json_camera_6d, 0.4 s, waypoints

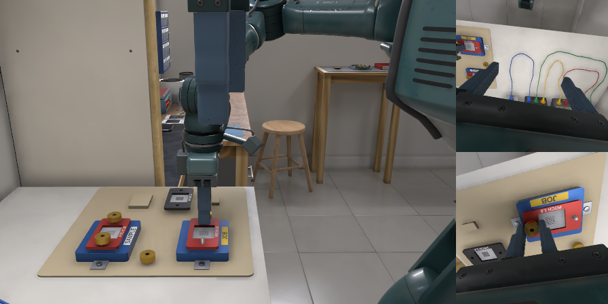R -41 107 727, -1 95 32, 0 32 -95, 23. L -2 -51 342, 0 95 32, -13 32 -94, 110. Base. Camera 376, 0 -95 -32
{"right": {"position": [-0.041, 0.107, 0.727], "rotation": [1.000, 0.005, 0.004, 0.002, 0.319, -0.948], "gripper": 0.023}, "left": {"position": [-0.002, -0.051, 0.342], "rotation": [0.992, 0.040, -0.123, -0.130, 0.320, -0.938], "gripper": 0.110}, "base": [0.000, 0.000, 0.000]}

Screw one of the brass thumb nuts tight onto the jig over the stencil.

{"right": {"position": [-0.041, 0.107, 0.727], "rotation": [0.622, 0.246, -0.744, -0.783, 0.197, -0.590], "gripper": 0.000}, "left": {"position": [-0.002, -0.051, 0.342], "rotation": [0.992, 0.040, -0.123, -0.130, 0.321, -0.938], "gripper": 0.110}, "base": [0.000, 0.000, 0.000]}
